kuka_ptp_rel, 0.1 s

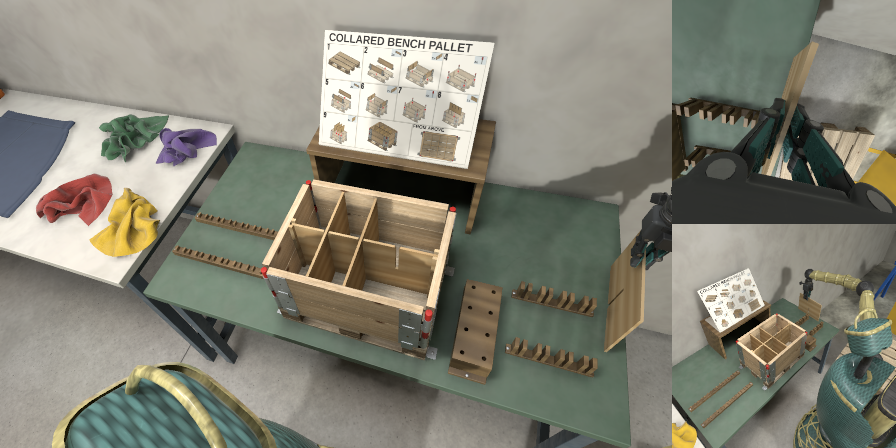R joints 127 46 37 68 -58 -79 7, 861 -558 180, -1 0 -100, 0 -100 0, 11. Torso joints 461. Base. Camera 136 -205 1062, 51 33 -79, 41 -90 -11

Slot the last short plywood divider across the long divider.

GRIP(0.4)
